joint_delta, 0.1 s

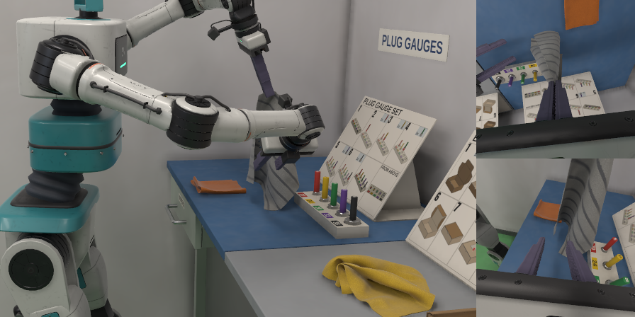R joints 72 27 -79 68 -51 69 101, 504 17 963, -24 79 -56, 96 28 0, 46. L joints 120 29 -100 101 93 -92 -100, 508 144 1129, 36 17 -91, -20 97 10, 2. Torso joints 392. Base. Camera 350 -1567 1350, 5 97 -23, 100 -4 3

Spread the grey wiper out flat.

R483437491442492501466500 L500501500501500501499498 B500500500
